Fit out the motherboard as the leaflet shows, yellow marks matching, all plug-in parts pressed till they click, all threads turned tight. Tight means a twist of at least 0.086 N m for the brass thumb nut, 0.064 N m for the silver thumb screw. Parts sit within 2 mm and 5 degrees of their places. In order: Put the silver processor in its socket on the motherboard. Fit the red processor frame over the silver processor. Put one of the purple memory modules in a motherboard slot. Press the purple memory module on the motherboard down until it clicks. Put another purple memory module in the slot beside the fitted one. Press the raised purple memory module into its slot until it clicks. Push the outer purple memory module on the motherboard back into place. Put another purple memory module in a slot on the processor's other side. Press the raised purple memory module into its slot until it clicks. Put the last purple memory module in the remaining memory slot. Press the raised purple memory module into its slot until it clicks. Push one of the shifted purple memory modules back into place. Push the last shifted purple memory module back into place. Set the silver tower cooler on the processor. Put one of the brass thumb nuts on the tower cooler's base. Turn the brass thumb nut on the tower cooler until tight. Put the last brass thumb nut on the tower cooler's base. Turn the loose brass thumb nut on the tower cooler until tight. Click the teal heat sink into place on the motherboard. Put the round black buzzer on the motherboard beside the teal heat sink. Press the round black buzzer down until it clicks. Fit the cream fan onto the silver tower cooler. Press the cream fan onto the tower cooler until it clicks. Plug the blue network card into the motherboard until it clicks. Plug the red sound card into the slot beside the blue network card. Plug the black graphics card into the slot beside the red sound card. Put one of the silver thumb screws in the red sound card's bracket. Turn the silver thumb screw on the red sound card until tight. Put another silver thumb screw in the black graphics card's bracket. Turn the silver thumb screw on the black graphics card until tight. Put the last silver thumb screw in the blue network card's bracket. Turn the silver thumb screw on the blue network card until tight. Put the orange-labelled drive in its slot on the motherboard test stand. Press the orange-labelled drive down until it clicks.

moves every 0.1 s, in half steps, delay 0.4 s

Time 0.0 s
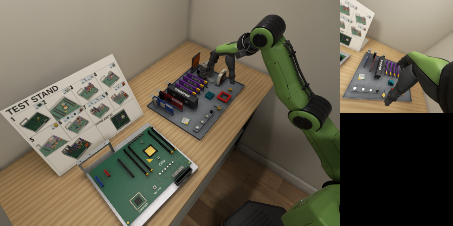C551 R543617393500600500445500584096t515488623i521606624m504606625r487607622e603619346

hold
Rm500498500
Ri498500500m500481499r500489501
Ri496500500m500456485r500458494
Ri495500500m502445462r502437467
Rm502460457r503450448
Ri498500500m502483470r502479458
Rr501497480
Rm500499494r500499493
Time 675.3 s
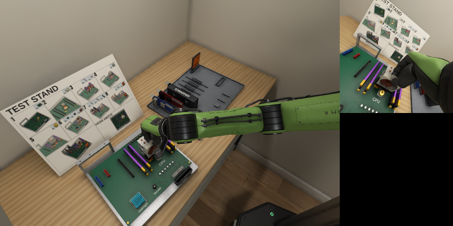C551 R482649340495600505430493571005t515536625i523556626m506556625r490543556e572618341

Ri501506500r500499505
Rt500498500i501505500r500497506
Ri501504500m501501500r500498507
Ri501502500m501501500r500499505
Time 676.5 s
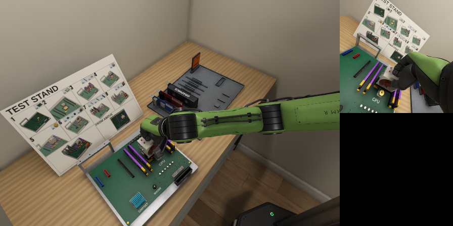C551 R481649340495600505430493571018t515531625i524563625m507564625r490540566e572618341

hold
R500500500
hold
hold
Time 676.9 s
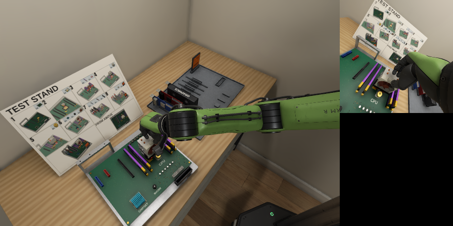C551 R481645340495600507430492571017t515531625i524563625m507563625r490540566e571617341

hold
Rt509504500i501509501m500503501
Rt535519493i502531501m500519505r500499513
Rt548537479i503557490m500550502r497517543
Rt539550464i501563476m498575484r494566550
Rt507554457i500545474m498565474r493597521
Rt493537469i500523482r496581490
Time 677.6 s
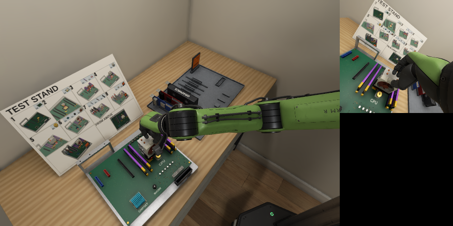C551 R481645340495600507430492571017t517532625i524564626m507563625r490540566e571617341

Rt494517484i500506495m499508493
Rt496505496i497493507m499495505
Rt498489507i492468523m499466518r500489508
Rt490475513i491437526m500419508r503439516
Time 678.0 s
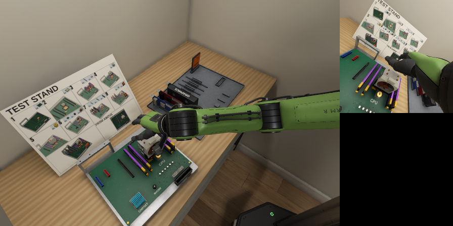C551 R481645340495600507430492571037t568584590i526634607m505639615r484602621e571617341

Rt479461510i494425516m501409472r506407487
Rt467455497i499441502m502437454r506422454
Rt475470493i501473496m501477464r504464451
Rt485482494i500492498m501495487
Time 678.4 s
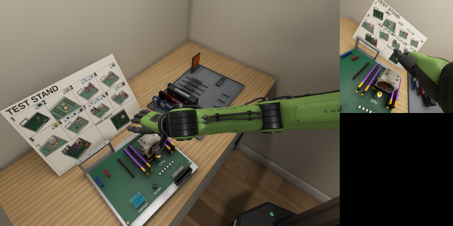C551 R481645340495600507430492571019t558600578i523630611m504637616r483637605e571617341

Ri500496499m501498493r500500492
Rt497498499m500500495r500500497
R504502498t498498499m500500496
R508506498
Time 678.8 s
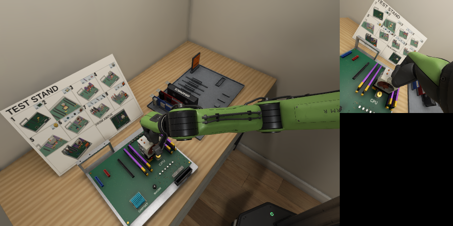C551 R481645340495600507430492571000t529551584i517552626m506545582r490541575e571617341

R508508498
R504508500
R500510500
R500510498500498500500
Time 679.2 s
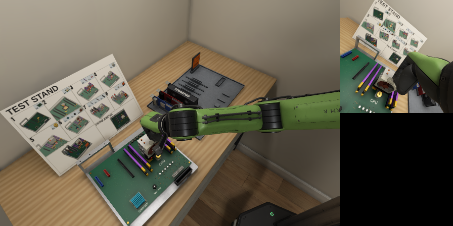C551 R482645340495600507430492571000t522545580i517548625m506544575r490540566e571617341

R500512498
R500516500
R500518500
R500522500500498498500i500501500
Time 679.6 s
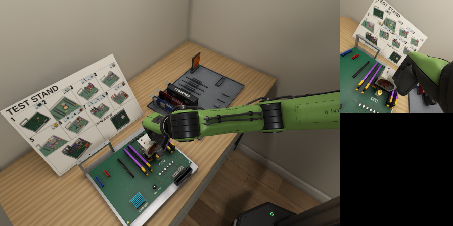C551 R483646340495600507430491571000t521544580i517547624m506543575r490540566e572618342

hold
hold
Ri500503501
Ri499504501
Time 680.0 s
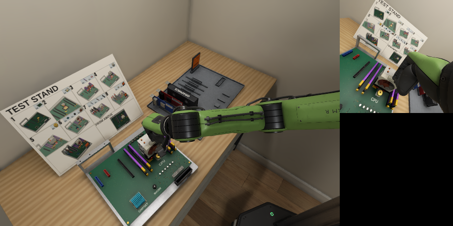C551 R482646340494600507429491570000t521544580i517547624m506543575r490540566e572618342

hold
hold
R500516500i500499500
R500510500500502496500i499505502
R500504500i500499500
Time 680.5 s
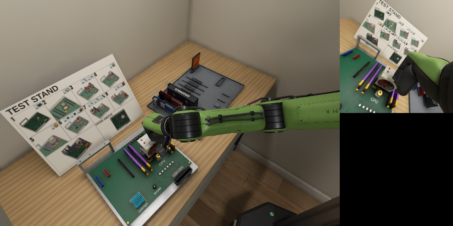C551 R483647340493600507429490569000t521544580i517548624m506543575r490540566e572618342

R500494500500504498500i500501500
R498470500500506500500i500499499
R498450500500508500500i500499500
R502462498
R502484498
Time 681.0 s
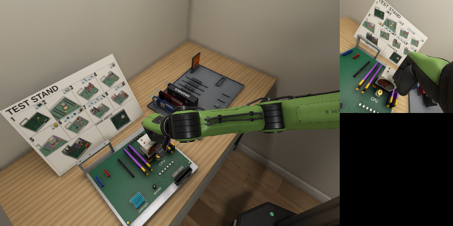C551 R483646340494600507429491570000t521544580i517549625m506543575r490540566e572618342

hold
hold
hold
R500500500
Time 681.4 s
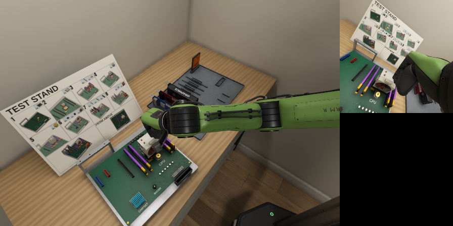C551 R483639340495600507432491573000t521544580i517548625m506543575r490540566e569616342

hold
R498500502
hold
R500500500
hold
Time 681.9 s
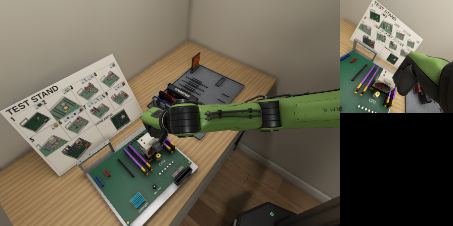C551 R483639340495600507432491573000t521544580i517548625m506543575r490540566e569616342

hold
B501500497
B505500487
B511500473
R500502502 B517499459
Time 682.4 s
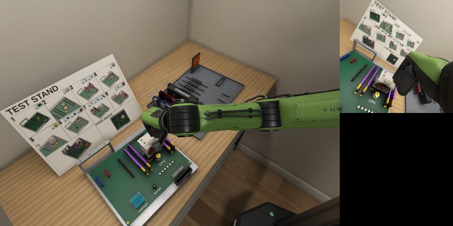C551 R482639340495600507432491573000t521544580i517548625m506543575r490540566e569616342

B522499447
R498502502500502500500 B526499437
R500500502 B530498430
B531498425
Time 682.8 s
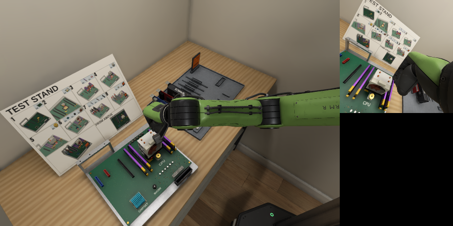C551 R484639345495600507435491575000t521544580i517548625m506543575r490540566e570616344

B532498424
B531498427
B529498431
B525498438
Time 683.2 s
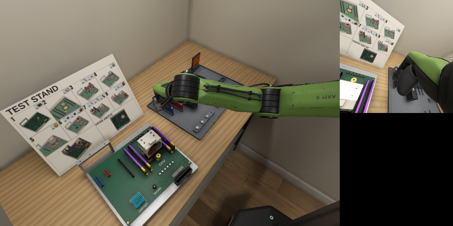C551 R491639375497600508453491588000t521544580i517548625m506543575r490540566e574616354

B521499448
B517499461
R500498498 B512499473
B506500487
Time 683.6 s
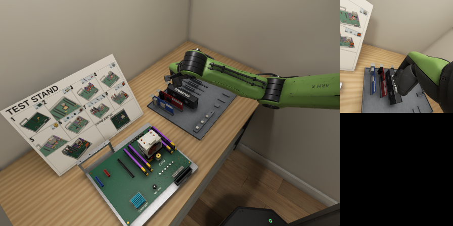C551 R504639402499600509472491596000t521544580i517548625m506543575r490540566e582616364

R498498498500498500500 B502500503
B502500517
B504500530
R498500498 B507500542
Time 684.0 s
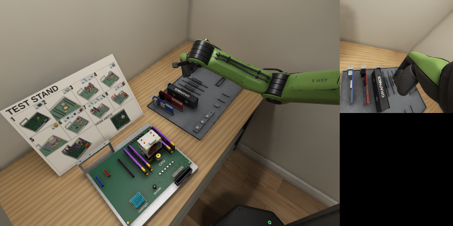C551 R513639415499600509483491598000t521544580i517548625m506543575r490540566e587616370

R496502498 B509500554
B510500563
R498500498 B511500570
B512501575
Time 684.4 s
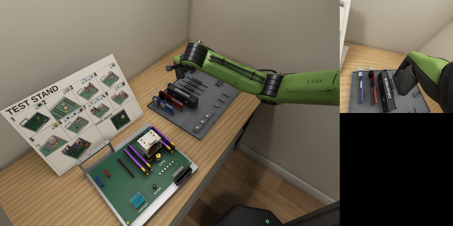C551 R503639409499600509476491597000t521544580i517548625m506543575r490540566e582616368

B513501578
R498500498 B513501578
B512501575
B511501571
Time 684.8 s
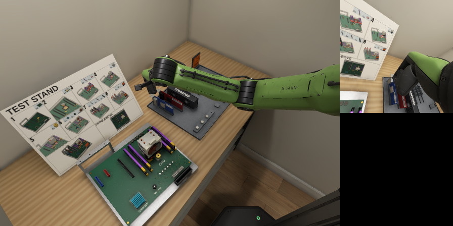C551 R474639386497600508458492591000t521544580i517548625m506543575r490540566e560616362

B510500563
R502498500 B509500553
B507500542
B505500530
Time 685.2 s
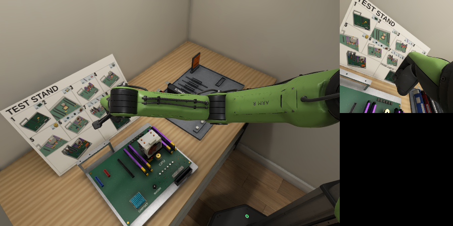C551 R445639352496600507439492579000t521544580i517548625m506543575r490540566e535616348

R502500502 B503500516
hold
R502500502
hold
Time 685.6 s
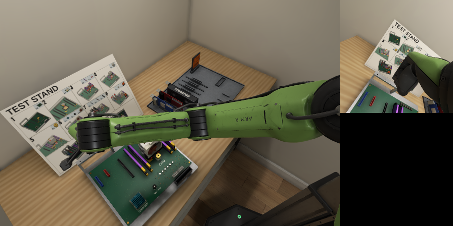C551 R431639327495600507428492569000t521544580i517548625m506543575r490540566e519616334

hold
hold
hold
R500492500e500492500
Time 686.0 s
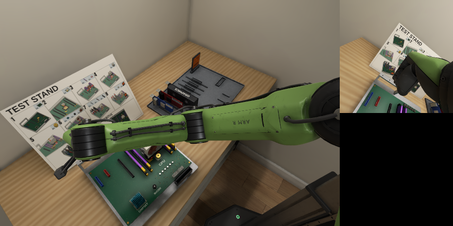C551 R430639324494600507427491568000t521544580i517548625m506543575r490540566e516616332

R500482500e500484500
R500480500e500480500
hold
hold
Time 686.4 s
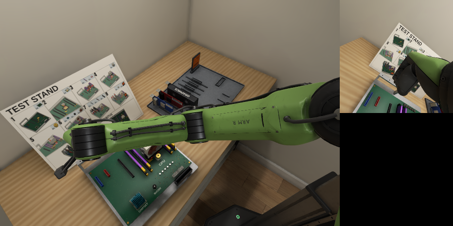C551 R430639324494600507427491568000t521544580i517548625m506543575r490540566e516616332

hold
R500500498
R500498498
Ri500501500
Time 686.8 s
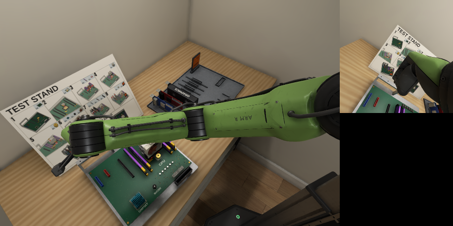C551 R430636324494600507427491568000t521544580i517548625m506543575r490540566e516613332

Rt500500508i499509503m500500504
Rt498492529i499524504m499504521
Rt496468543i500545503m499525542
Rt495449533i504544500m500549543
Rt496455514i504531497m500556526
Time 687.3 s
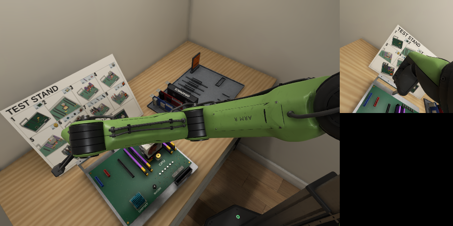C551 R430636324494600507427491568000t521544580i517547624m506543575r490540566e516613332

Rt498473499i503519496m501533508
Ri504511497m501518500
hold
hold
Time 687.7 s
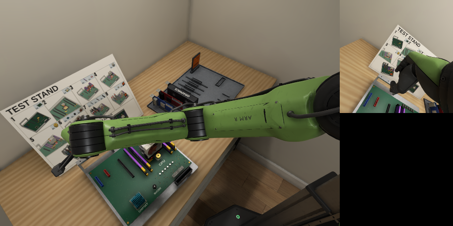C551 R430636324494600507427491568047t517515624i518587629m505567618r490540566e516613332

Rt500499500
R498502502500500502500t500509501i500496501m500495500
R489508517501498516500t500516501i500488501m500488500
R478514537501496528500t500514501i500487501m500488500
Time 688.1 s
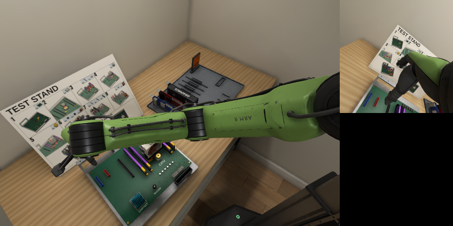C551 R430636324494600507427491568096t515489623i523606624m506605625r490540566e516613332

R476516547500492532500i500488500m500488500
R478516547500488532500t500507500i500489500m500488500
R482516543503482528500t500503498i500489500m500488500
R484516541505478522500t500501498i500489500m500488500
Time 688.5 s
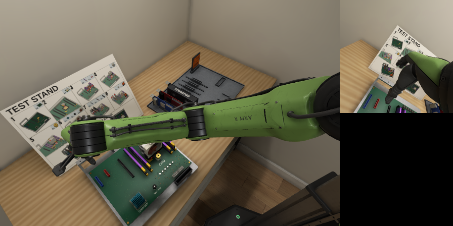C551 R428637325490599507427488567090t515495624i523600626m506600625r490540566e518613334

R490516540507474518500t500508500i500489500m500488500
R494516540509472514500t500511500i500488500m500488500
R500518538512470511500t500511500i500488500m500488500
R502518536512468509500t500510500i500488500m500489500
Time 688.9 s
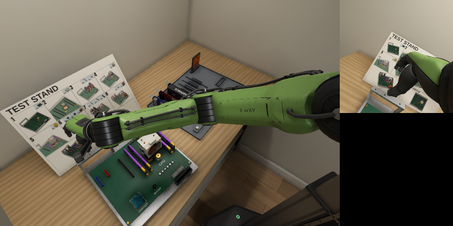C551 R423640335468594506426471561062t515507625i523584626m506584625r490540566e526610346

R508518534512466507500t500510500i500494500m500495500
R512518535514466505500t500511500i500496500m500496500
R516518533514466503500t500501499i500497499
R520516533514466501500t501507498i500494498m500494498r500500498
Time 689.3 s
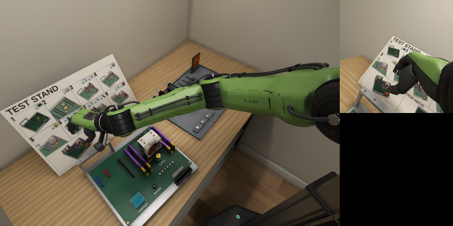C551 R421644343457590504419459543038t515517625i523569626m506569625r490540566e532604356

R524516533514466499500t500503500i500499500m500499500r500501500
R526516533514466497500t501509499i500497500m500497499r500500499
R532516534514466497500t501515496i499494498m500495498r500500497
R534514534514466495500t499500500i500501500m500501500r500500501
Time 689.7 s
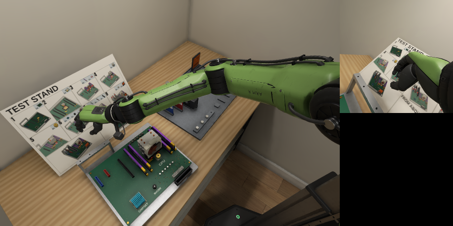C551 R423648351453588502413454517020t515527624i524562626m506562625r490540566e536596364

R538512534514466495500t499496502i500505501m500504502
R540510534514466493500m500505502r500500502
R544510536514466493500
R548510540514466493500
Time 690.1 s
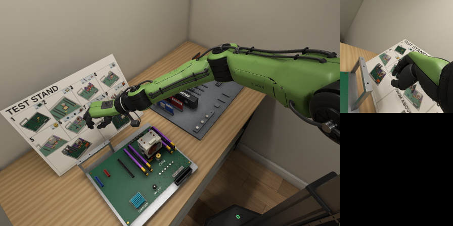C551 R429651358454589499412455490006t516536623i523557624m506558624r490540564e538588369

R552508543512466491500
R556504543513466489500
R562502545513466489500
R570500549511468488500
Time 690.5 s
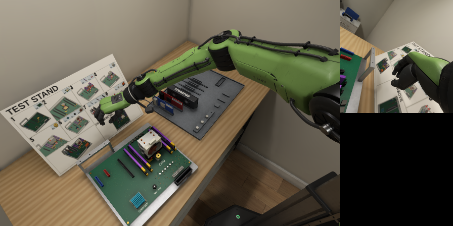C551 R437654365459591498416461463014t515532625i523561625m506561625r490540566e538581372

R577498554509470486500
R581496556509470484500
R585496558507474482500
R587496556505478482500
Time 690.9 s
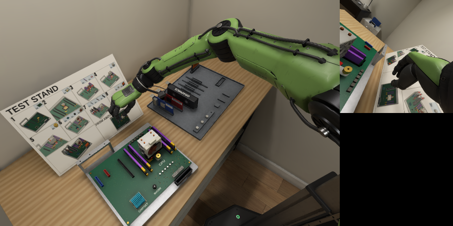C551 R449656375466594497426471440014t515532625i523561625m506562625r490540566e537575374

R587496556503484482500
R587498554503490482500
R582516548507498484500
R570530537509502488500
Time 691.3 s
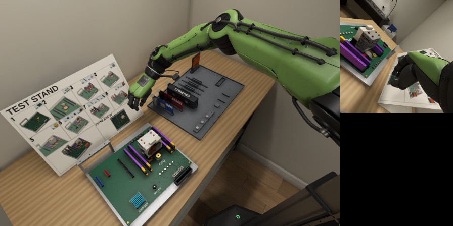C551 R467655387476597497438482424014t515532625i523561625m506562625r490540566e537570375

R541524522506502494500
hold
hold
hold
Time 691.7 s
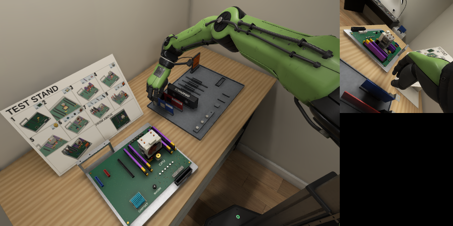C551 R485656398488599499443492418014t515532625i523561625m506562625r490540566e540569376

hold
hold
R500512498504506498500
R500524498508508496500
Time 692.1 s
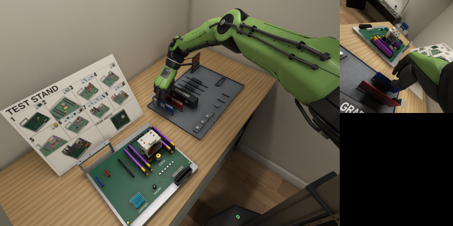C551 R490659401490599502442495419014t515532625i523561625m506562625r490540566e542570377

R500532496510506500500
R500532498510504506500
R502526498506502508500
R502516498504500506500
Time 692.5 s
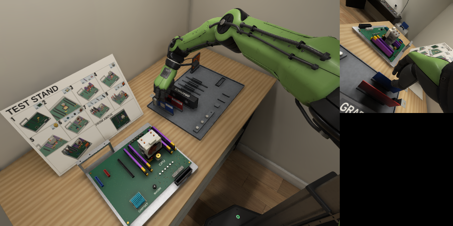C551 R490660401491600503441497420014t515532625i523561625m506562625r490540566e542570377

R500510500504500502500
R498506500
hold
hold
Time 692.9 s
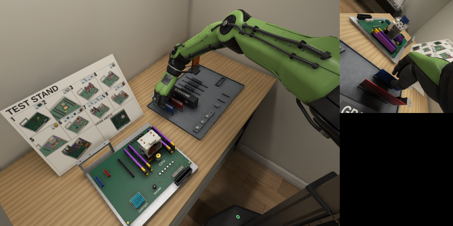C551 R491666401488599509438500422014t515532625i523561625m506562625r490540566e544571377

Rt500506500i500496500m500496500
Ri500495500m500495500
Rt500506500i500495500m500495500
R500500500t500506500i500495500m500495500
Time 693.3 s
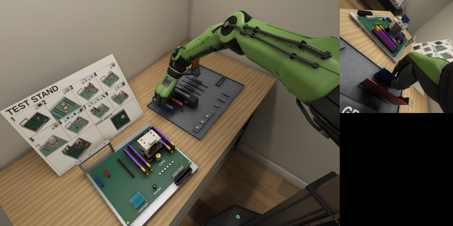C551 R490668401487598511438501422014t515532625i523561625m506562625r490540566e545572377

Rt500505500i500495500m500495500
Rt500502500i500495500m500495500
Rt500506498i500499499m500498499
Rt501512496i499497498m500497497r500500498
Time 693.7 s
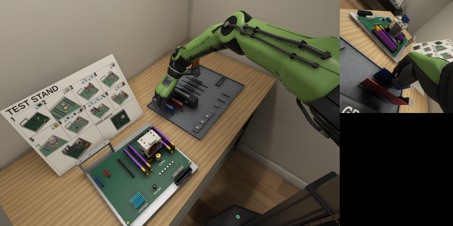C551 R491668401487598511438501422004t515538625i523557625m506557625r490540566e545572377

Rt502517493i499495497m499494496r500500497
Rm499493496r500500497
Ri499494498m499492496r500500497
R500498500500500500500t502514495r500500497
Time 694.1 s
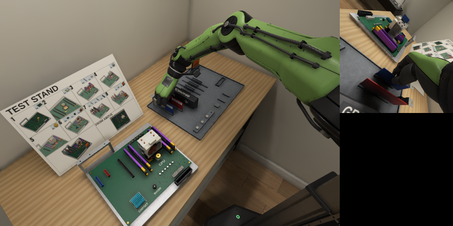C551 R491668401487598511438501422000t515540625i524553626m506554626r490540566e545572377

R500490500r500500497e502492500
R500474500e500476500
R500462498r500501497e500464500
R502464498e502466500
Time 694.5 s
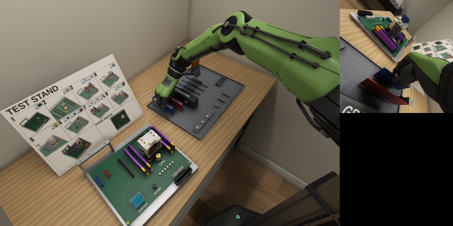C551 R491668401487599511438501422000t515541624i524553625m506555626r490540562e545572377

R502480498e502480500
Ri498493497r500501498
hold
hold
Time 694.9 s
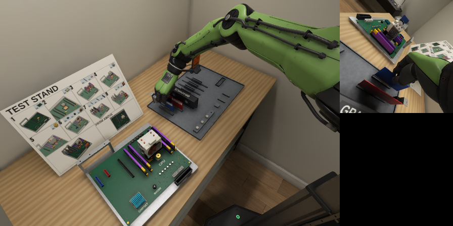C551 R490662401487599511438500422000t515542624i524553625m506554625r490541558e545568377

hold
R487472485488502493500
R471444471477504485500
R456432460475504479500
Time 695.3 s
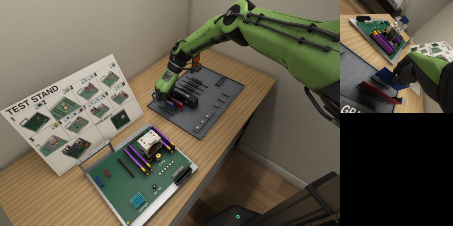C551 R491661401487599511438501422000t515542624i524553625m506554625r490542556e545565377

R448430453477504479500
R444432449479502481500
R442436447483502485500
R439442445487502487500
